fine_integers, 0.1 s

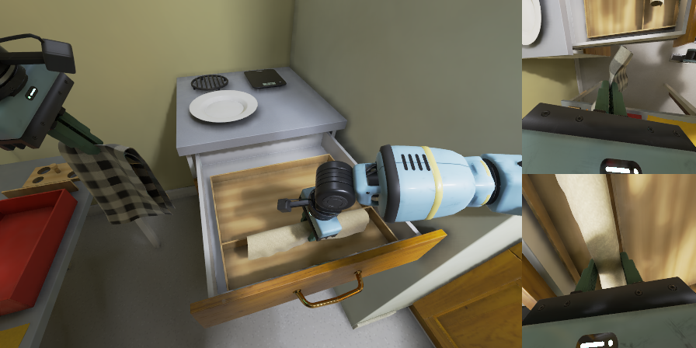R 485 -126 840, 16 5 -99, 95 26 17, 41. L 467 279 1127, 34 -13 -93, -94 1 -34, 4. Base. Head 0 45. Camera 186 0 1336, 71 0 -70, 0 -100 0
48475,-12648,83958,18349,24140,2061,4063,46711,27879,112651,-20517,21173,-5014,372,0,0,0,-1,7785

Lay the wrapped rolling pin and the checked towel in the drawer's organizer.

47778,-12876,81232,18511,24693,1041,3476,46637,27857,112712,-20495,21189,-5018,0,-3,-11,-1,1,7782
